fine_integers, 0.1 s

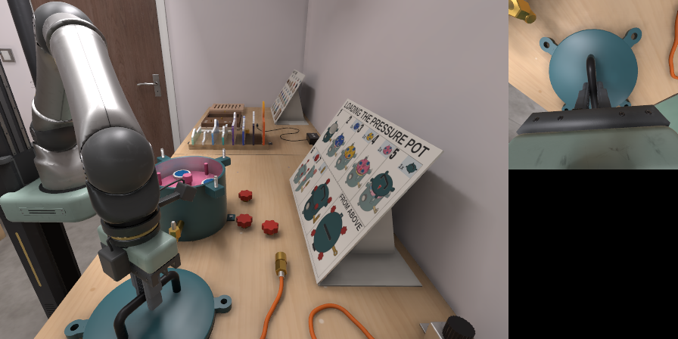R 459 -456 51, 0 0 -100, 84 -54 0, 13. Base. Camera 619 -741 396, 0 91 -42, 100 1 1
45935,-45563,5116,-27539,-15073,27,1326,0,0,0

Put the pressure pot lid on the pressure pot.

45937,-45565,5666,-27541,-15075,23,0,0,-1,0
